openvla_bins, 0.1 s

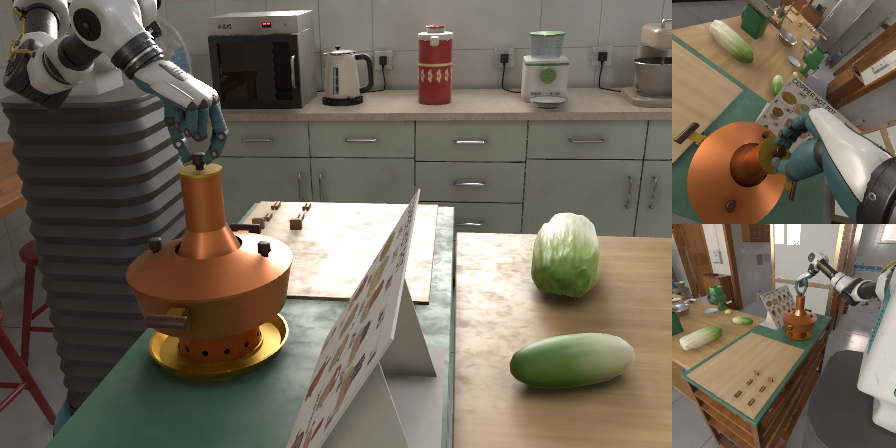R -201 -104 972, 4 93 38, 98 3 -18, 19, tips 15 28 125, 24 61 126, 6 63 125, -10 43 57, -23 42 52. Base. Camera 567, -4 -93 -36

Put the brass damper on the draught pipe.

127 121 124 128 128 128 158 128 119 128 127 134 128 128 135 128 128 128 129 128 128 129 128 128 128
